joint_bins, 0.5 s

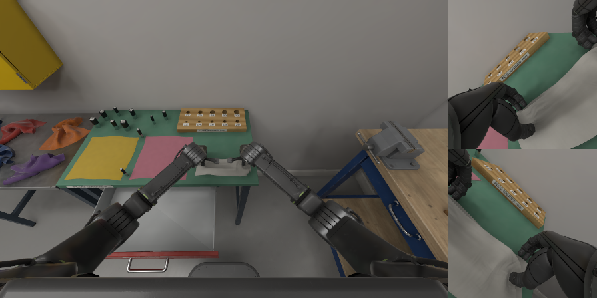R joints 30 17 -48 81 7 -63 46, 570 -87 849, 0 0 -100, 100 1 0, 32, tips 13 17 104, 18 62 105, 3 62 105, -11 62 102, -23 64 92. L joints 29 17 -46 82 5 -64 45, 568 92 848, 1 0 -100, -100 0 -1, 32, tips 12 -17 104, 18 -62 105, 4 -62 105, -11 -62 102, -23 -64 92. Torso joints 833. Base. Head 0 52. Camera 129 0 1496, 61 0 -79, 0 -100 0

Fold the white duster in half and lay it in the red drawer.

121 132 128 155 112 120 137 255 128 108 127 128 146 127 128 149 128 128 147 128 129 143 125 120 136 130 157 115 121 136 255 128 148 127 128 108 127 128 107 128 128 108 128 128 113 124 128 128 128 128 128 128
